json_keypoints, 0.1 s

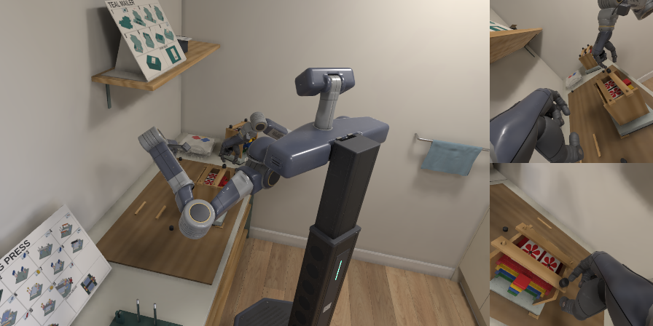R 463 54 249, 0 -1 -100, 77 64 0, 18, tips 15 24 124, 15 70 126, 6 44 74, -10 40 66, -22 39 59. L 402 379 356, 18 -19 -97, -68 68 -26, 19, tips 16 -23 107, 17 -71 107, 6 -43 74, -10 -40 66, -21 -39 60. Base. Camera -642 948 1024, 65 -59 -48, -63 -77 9
{"right": {"points": [463.5, 54.8, 369.5, 449.0, 42.2, 249.5, 478.0, 66.1, 249.4], "thumb": [15.3, 24.2, 124.3], "index": [15.4, 69.8, 125.7], "middle": [6.5, 43.8, 73.6], "ring": [-10.0, 40.1, 65.7], "little": [-21.7, 39.5, 59.3]}, "left": {"points": [380.6, 401.5, 472.0, 388.9, 392.4, 351.0, 415.5, 365.7, 361.2], "thumb": [16.4, -23.1, 106.5], "index": [16.9, -70.7, 107.5], "middle": [6.2, -43.4, 73.9], "ring": [-10.0, -40.5, 65.8], "little": [-21.4, -38.9, 59.6]}, "base": [0.0, 0.0, 0.000]}

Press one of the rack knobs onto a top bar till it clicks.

{"right": {"points": [462.0, 54.0, 364.7, 447.2, 41.1, 244.8, 476.5, 65.2, 244.6], "thumb": [15.4, 24.0, 124.3], "index": [15.3, 69.6, 125.6], "middle": [6.4, 43.4, 73.9], "ring": [-10.0, 40.2, 65.9], "little": [-21.2, 39.2, 59.4]}, "left": {"points": [380.7, 401.7, 471.9, 389.0, 392.7, 350.9, 415.6, 366.0, 361.1], "thumb": [15.9, -23.0, 106.6], "index": [16.5, -71.5, 108.3], "middle": [6.3, -43.4, 74.0], "ring": [-10.0, -40.6, 65.4], "little": [-21.1, -38.9, 59.5]}, "base": [0.1, 0.0, 0.000]}
